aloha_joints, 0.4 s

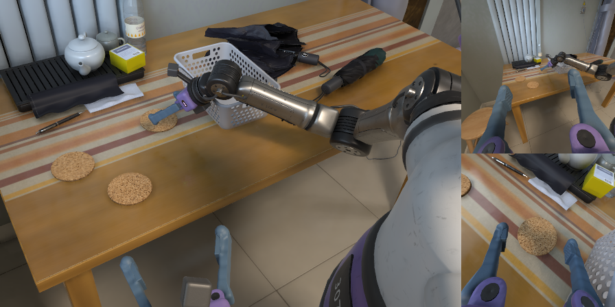R joints 14 40 2 92 -153 59 17, 597 -527 813, 74 -20 -64, -26 -97 0, 100. L joints 14 19 -7 143 -111 66 -1, 384 72 1059, 43 -90 -7, -87 -43 22, 100. Torso joints 170. Camera 278 376 1506, 12 -74 -67, -98 -20 5
[0.251, 0.326, -0.130, 2.487, -1.942, 1.149, -0.022, 1.00, 0.250, 0.699, 0.030, 1.607, -2.678, 1.027, 0.298, 1.00, 0.170]

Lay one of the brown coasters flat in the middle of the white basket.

[0.250, 0.326, -0.129, 2.487, -1.941, 1.149, -0.022, 1.00, 0.302, 0.679, -0.015, 1.477, -2.673, 0.991, 0.263, 1.00, 0.170]
